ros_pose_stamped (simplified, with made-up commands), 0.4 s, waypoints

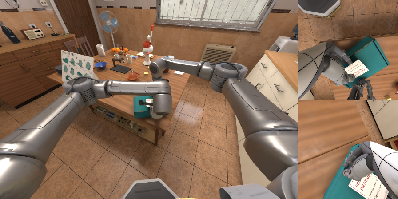R 699 -72 93, 4 57 -82, 2 -82 -57, 4, tips 17 40 134, 26 62 135, 7 58 134, -11 43 71. L 554 -66 128, 94 0 -33, 33 0 94, 36, tips 15 -29 134, 25 -72 136, 7 -89 137, -11 -43 71. Base. Head -5 44. Camera 138 -8 591, 71 -6 -70, -8 -100 0
right_pose: {position: {x: 0.6988, y: -0.0721, z: 0.0927}, orientation: {x: -0.953, y: -0.001, z: -0.023, w: 0.301}}
right_gripper: {position: 0.0040}
right_thumb: {thumb_x: 0.0167, thumb_y: 0.0398, thumb_z: 0.1344}
right_index: {index_x: 0.0258, index_y: 0.0617, index_z: 0.1354}
right_middle: {middle_x: 0.0067, middle_y: 0.0583, middle_z: 0.1343}
right_ring: {ring_x: -0.0109, ring_y: 0.0434, ring_z: 0.0713}
left_pose: {position: {x: 0.5541, y: -0.0664, z: 0.1277}, orientation: {x: 0.575, y: 0.577, z: 0.410, w: 0.409}}
left_gripper: {position: 0.0357}
left_thumb: {thumb_x: 0.0150, thumb_y: -0.0288, thumb_z: 0.1344}
left_index: {index_x: 0.0255, index_y: -0.0721, index_z: 0.1356}
left_middle: {middle_x: 0.0074, middle_y: -0.0894, middle_z: 0.1371}
left_ring: {ring_x: -0.0105, ring_y: -0.0434, ring_z: 0.0712}
base: {forward: 0.0000, left: 0.0000, turn_left: 0.000}
head: {pan: -0.085, tilt: 0.775}

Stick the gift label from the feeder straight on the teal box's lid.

right_pose: {position: {x: 0.6992, y: -0.0721, z: 0.0912}, orientation: {x: -0.953, y: -0.004, z: -0.022, w: 0.301}}
right_gripper: {position: 0.0079}
right_thumb: {thumb_x: 0.0172, thumb_y: 0.0399, thumb_z: 0.1344}
right_index: {index_x: 0.0251, index_y: 0.0615, index_z: 0.1349}
right_middle: {middle_x: 0.0077, middle_y: 0.0663, middle_z: 0.1373}
right_ring: {ring_x: -0.0109, ring_y: 0.0429, ring_z: 0.0711}
left_pose: {position: {x: 0.5401, y: -0.0588, z: 0.1367}, orientation: {x: 0.576, y: 0.574, z: 0.413, w: 0.411}}
left_gripper: {position: 0.0276}
left_thumb: {thumb_x: 0.0146, thumb_y: -0.0289, thumb_z: 0.1344}
left_index: {index_x: 0.0254, index_y: -0.0727, index_z: 0.1357}
left_middle: {middle_x: 0.0067, middle_y: -0.0730, middle_z: 0.1356}
left_ring: {ring_x: -0.0105, ring_y: -0.0433, ring_z: 0.0713}
base: {forward: -0.0003, left: -0.0005, turn_left: 0.000}
head: {pan: -0.081, tilt: 0.773}
